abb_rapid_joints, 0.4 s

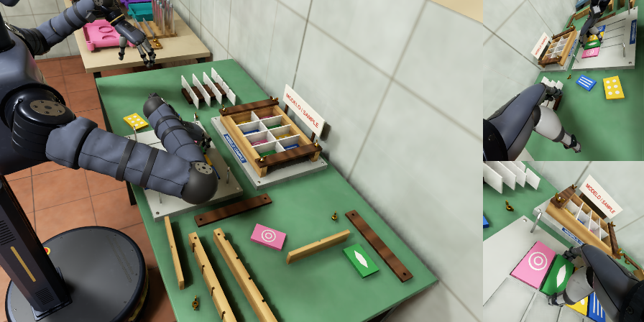R joints 67 43 -87 128 32 -92 94, 461 -131 37, 0 1 -100, 98 -18 0, 82, tips 15 -1 125, 23 96 126, 6 96 125, -10 43 56, -22 42 51. L joints 35 58 -14 117 87 -87 -16, 460 270 173, 0 0 -100, -58 82 0, 96, tips 15 12 123, 21 -106 124, 4 -106 125, -13 -107 122, -28 -104 102. Torso joints 657. Base. Camera 37 -884 801, 48 55 -68, 80 -59 9
T_ROB_R: MoveAbsJ [67.0,43.2,-86.9,127.7,32.3,-92.0,93.7], vmax, fine, tool0;
T_ROB_R: g_MoveTo 82.1;
T_ROB_R: Set_thumb [14.9,-0.9,125.0];
T_ROB_R: Set_index [23.4,96.2,125.9];
T_ROB_R: Set_middle [6.1,96.3,125.2];
T_ROB_R: Set_ring [-9.7,42.8,55.7];
T_ROB_R: Set_little [-21.9,41.5,50.8];
T_ROB_L: MoveAbsJ [35.0,58.2,-13.5,116.9,86.8,-87.4,-15.7], vmax, fine, tool0;
T_ROB_L: g_MoveTo 96.0;
T_ROB_L: Set_thumb [15.0,12.0,123.1];
T_ROB_L: Set_index [21.1,-105.7,124.2];
T_ROB_L: Set_middle [4.0,-106.2,125.3];
T_ROB_L: Set_ring [-12.5,-106.9,121.5];
T_ROB_L: Set_little [-28.1,-104.4,102.2];
Set_torso [656.8];
Set_base [0.0,0.0,0.0];

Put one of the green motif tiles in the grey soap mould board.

T_ROB_R: MoveAbsJ [67.0,43.1,-87.0,127.4,32.3,-91.9,93.6], vmax, fine, tool0;
T_ROB_R: g_MoveTo 89.8;
T_ROB_R: Set_thumb [14.8,-4.0,124.8];
T_ROB_R: Set_index [23.5,100.4,125.9];
T_ROB_R: Set_middle [6.1,100.7,125.2];
T_ROB_R: Set_ring [-9.8,43.1,55.6];
T_ROB_R: Set_little [-21.6,41.5,50.8];
T_ROB_L: MoveAbsJ [35.0,58.2,-13.6,116.8,86.8,-87.4,-15.7], vmax, fine, tool0;
